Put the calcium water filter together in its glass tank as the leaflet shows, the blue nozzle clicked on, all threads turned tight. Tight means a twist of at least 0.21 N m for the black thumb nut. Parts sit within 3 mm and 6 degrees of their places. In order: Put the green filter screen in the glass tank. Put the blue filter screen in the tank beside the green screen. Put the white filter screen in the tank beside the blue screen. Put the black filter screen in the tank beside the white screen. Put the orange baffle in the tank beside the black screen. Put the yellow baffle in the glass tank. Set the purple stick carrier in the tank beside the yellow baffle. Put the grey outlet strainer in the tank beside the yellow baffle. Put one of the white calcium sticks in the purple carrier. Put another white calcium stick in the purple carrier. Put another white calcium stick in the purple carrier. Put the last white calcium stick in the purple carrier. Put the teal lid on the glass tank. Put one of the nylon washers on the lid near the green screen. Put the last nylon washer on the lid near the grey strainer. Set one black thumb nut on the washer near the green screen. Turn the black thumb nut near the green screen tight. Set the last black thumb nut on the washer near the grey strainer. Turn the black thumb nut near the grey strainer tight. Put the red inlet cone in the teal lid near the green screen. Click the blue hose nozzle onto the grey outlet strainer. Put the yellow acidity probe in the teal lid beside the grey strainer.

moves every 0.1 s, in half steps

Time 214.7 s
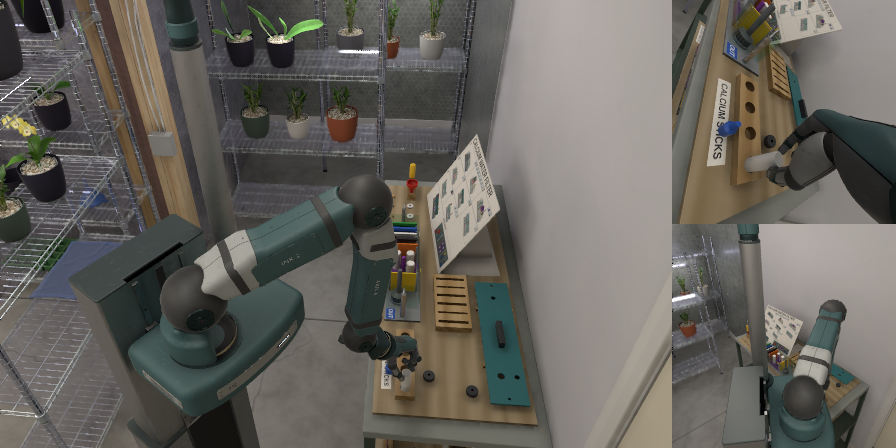C540 R537786453521596481574497567011t515528624i516566625m506543574e510647443

Rt500503500i500497500
Rt499500500i500499500
Rt500503499i500497499m500500498
Rm500500497
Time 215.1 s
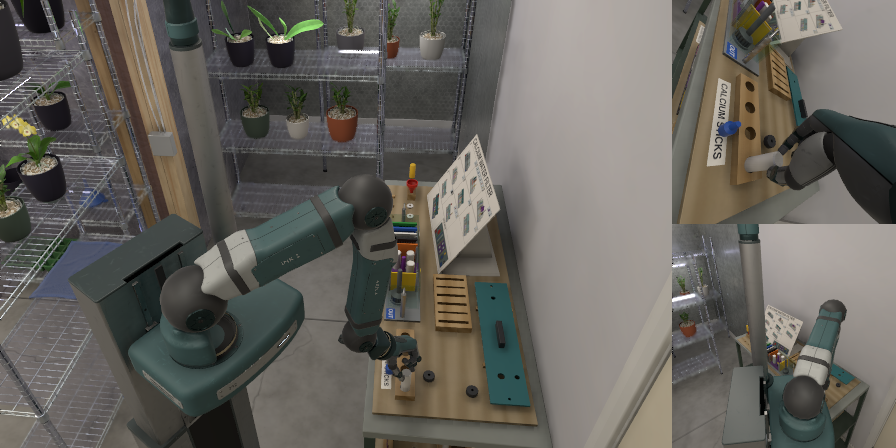C540 R537786453521596481574497567010t515529624i516565625m506543573e510647443

Rt500506499i500495499m500500497
Rm500500497
Rm500500497
Rt501505499m500500497
Rm500500497
R498490500
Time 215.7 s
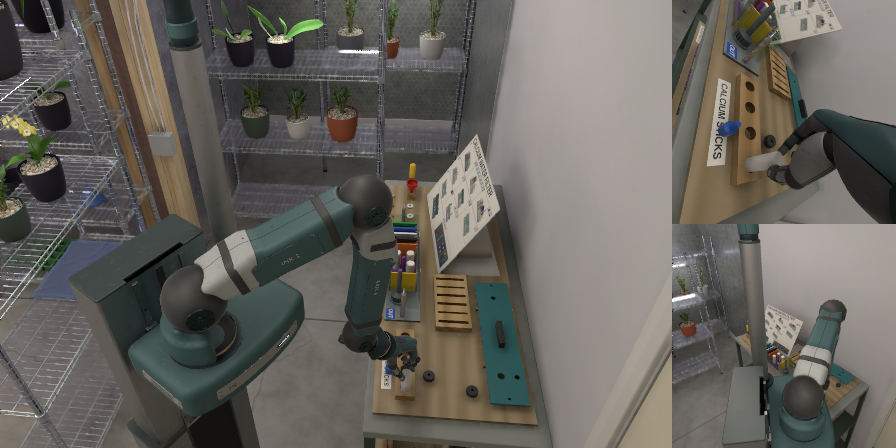C540 R537786453521596481574497567009t515529624i515564625m507543568e510647443

R498472500
R500462500
R500462498
R500462498
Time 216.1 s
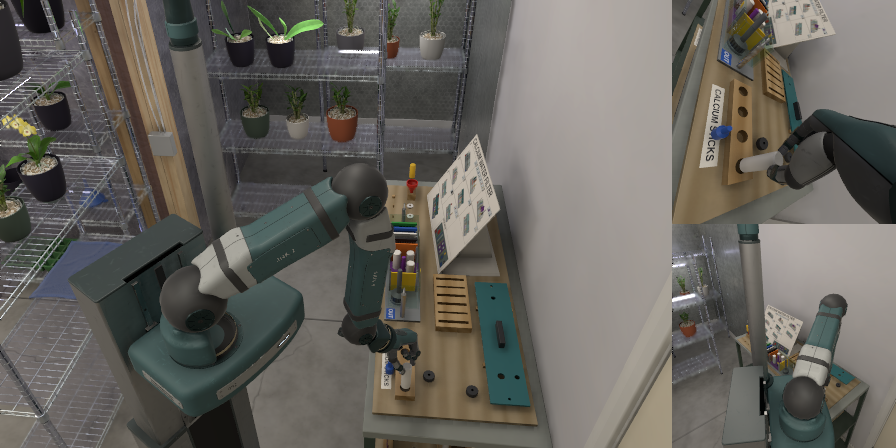C540 R537779453521596481574497567009t515529624i515564625m507543567e508641442

R500456500
R500442508500498500500
R499422524500494500500
R501422550500488500500
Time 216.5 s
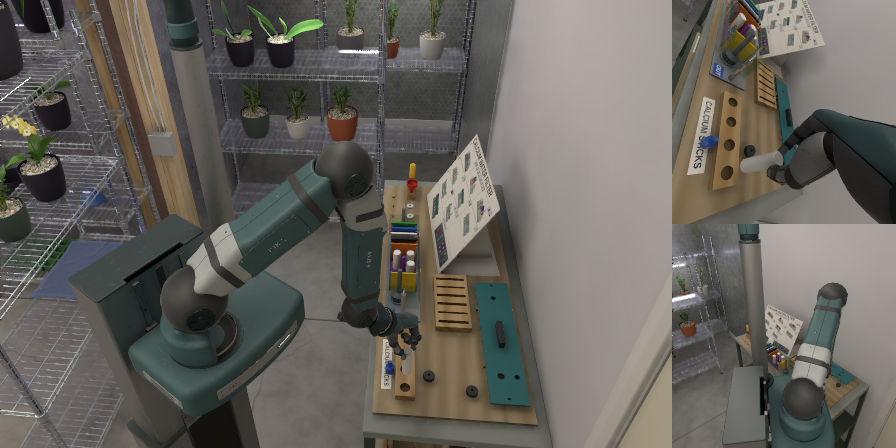C540 R537768455521596481573497568009t515529624i515564625m507543567e502629440

R500444580500482500500
R502466602500478500500
R502476612500476500500
R500478612500478500500
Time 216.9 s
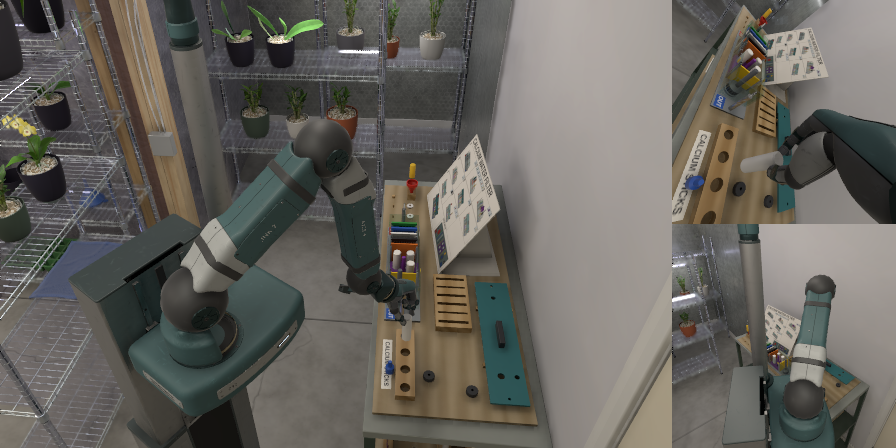C540 R537758477524596485561498580009t516529624i515564625m507543567e493622447

R498478612500480500500
R499478614500480500500
R499478614500482500500
R497478614502482500500
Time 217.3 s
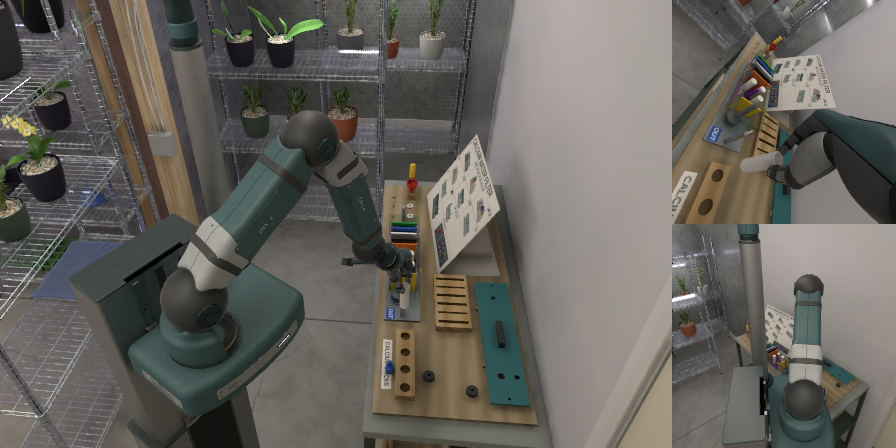C540 R538754500525596488549498587009t516529624i515564625m507543567e487622455

R498476612502484500500
R498478610500484500500
R498478612500484500500t499504499i501495499m500501499
R498478612502486500500
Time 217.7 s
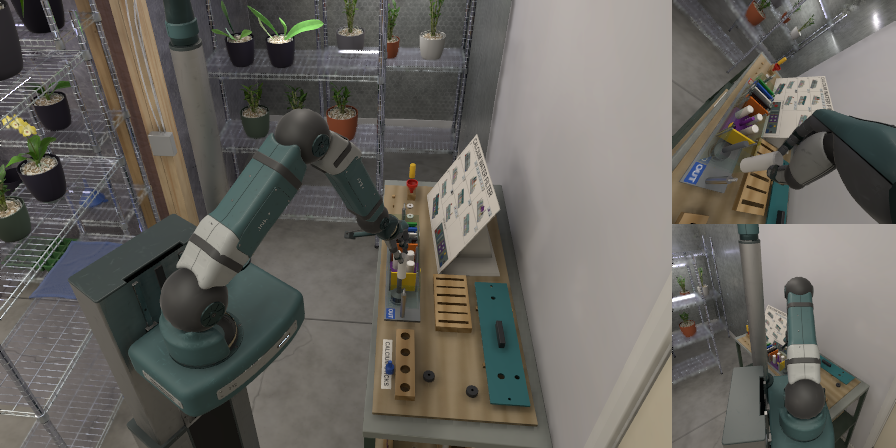C540 R538749523527596491538498592010t515529624i515564625m507544567e483625462

R498476612502486500500
R500484610500488500500
R500502606500488500500
R498536584502492500500
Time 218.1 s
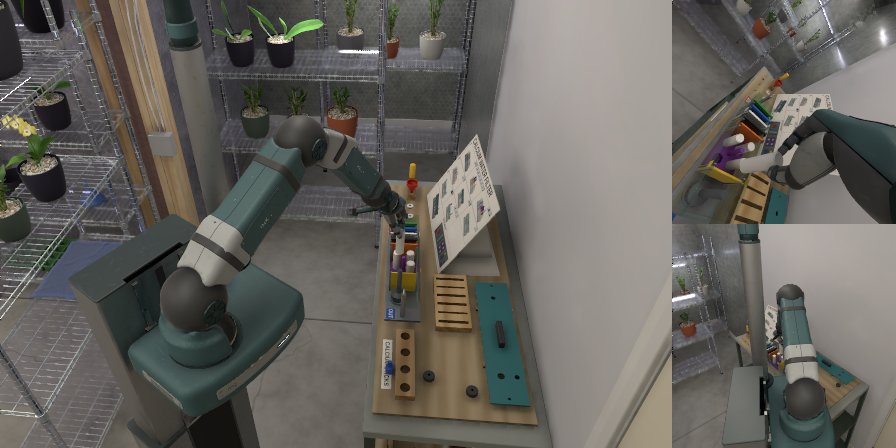C540 R538747543527596493531499595010t515529624i515564625m507544566e481633470

R497574550502494498500
R498602518
R498612502
R498602498
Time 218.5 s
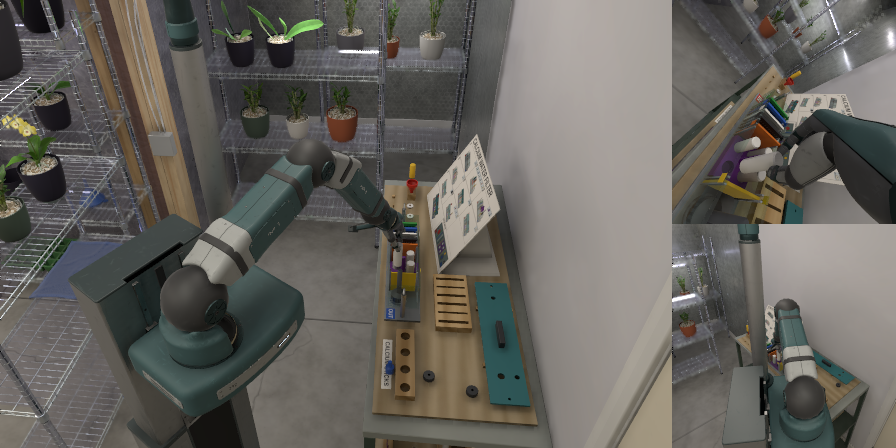C540 R538769550527596494529498596010t515529624i515564625m507544566e484649477

R498580500
R500550500
R500522498
hold
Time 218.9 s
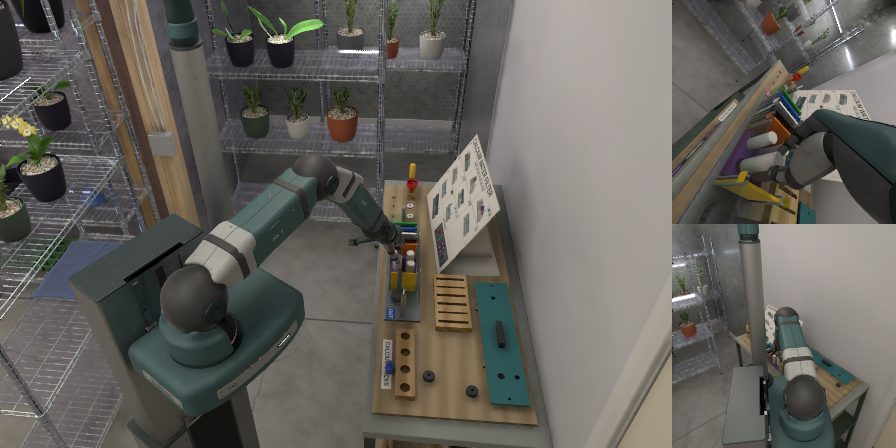C540 R539778550528596494529498596010t515529624i515564625m507544566e486659479

R498500498t501505499
hold
hold
hold
